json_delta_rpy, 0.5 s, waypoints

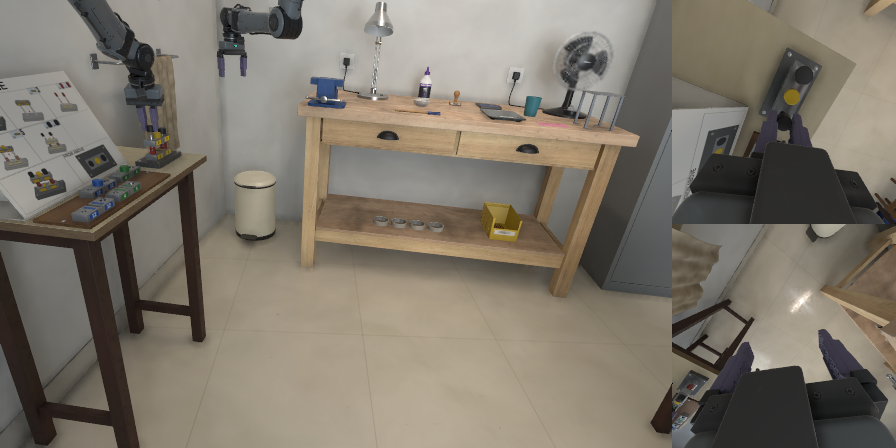R 503 -282 1008, 0 0 -100, 0 -100 0, 94. L 215 212 901, 17 -13 -98, -62 -79 0, 21. Base. Camera -1058 768 1210, 60 -68 -42, -73 -68 7

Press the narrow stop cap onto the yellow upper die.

{"right": {"position": {"x": 0.2, "y": 0.1, "z": -0.4}}, "left": {"position": {"x": 0.8, "y": 1.3, "z": -14.5}, "grip": 0.00}, "base": {"forward": 0.4, "left": 0.0, "turn_left": 0.0}}
